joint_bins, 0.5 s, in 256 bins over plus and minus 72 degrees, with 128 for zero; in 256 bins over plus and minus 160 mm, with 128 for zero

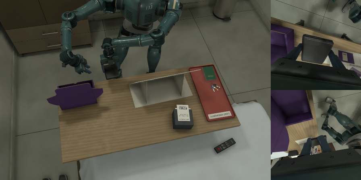R joints 91 41 -87 60 118 -99 -92, 530 -246 1009, -27 42 -87, -89 -44 7, 30. L joints 97 -12 -103 71 90 -82 109, 453 -124 944, 18 9 -98, -44 90 -1, 87. Torso joints 394. Base. Camera 1356 156 2283, -50 -6 -86, -18 98 4

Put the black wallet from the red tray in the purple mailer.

128 128 128 128 128 128 128 70 128 128 128 128 128 128 128 179 128 165 67 126
